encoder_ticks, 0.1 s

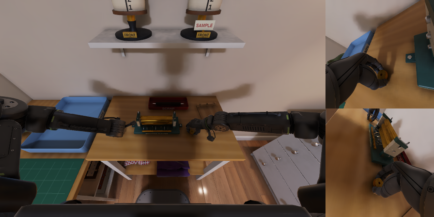R joints 88 57 -125 112 64 -20 13, 448 -172 13, 0 0 -100, 57 82 0, 19, tips 13 24 104, 20 55 105, 6 57 105, -8 34 54, -18 33 49. L joints 90 48 -129 120 36 -79 133, 449 250 15, 0 0 -100, -75 -66 0, 20, tips 13 -22 104, 20 -55 105, 5 -54 105, -8 -34 55, -18 -33 49. Torso joints 719. Base. Head 0 49. Camera 132 0 586, 66 0 -75, 0 -100 0
3054,2691,623,3322,2775,1816,2200,19,13,24,104,20,55,105,6,57,105,-8,34,54,-18,33,49,3074,2594,576,3415,2453,1145,3559,20,13,-22,104,20,-55,105,5,-54,105,-8,-34,55,-18,-33,49,719,0,0,2048,2049,2603

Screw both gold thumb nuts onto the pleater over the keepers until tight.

3058,2692,623,3325,2778,1813,2199,4,15,41,99,19,46,103,5,48,102,-8,34,53,-17,33,47,3076,2595,576,3417,2454,1144,3558,5,14,-37,100,19,-47,103,5,-47,103,-8,-34,52,-17,-33,48,719,0,0,2048,2051,2603
